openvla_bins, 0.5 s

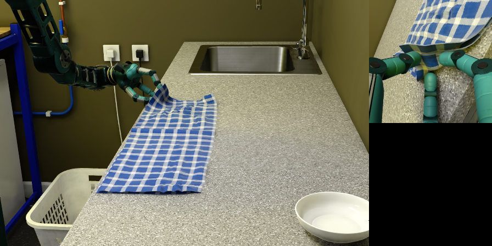R -87 -89 1679, 80 50 -33, -36 84 40, 28, tips 0 -23 152, 19 11 152, -19 11 152. Camera 1432, -3 -94 -34

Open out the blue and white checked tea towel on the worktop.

96 123 144 139 112 115 63 128 129 129 127 127 129 129 128 129
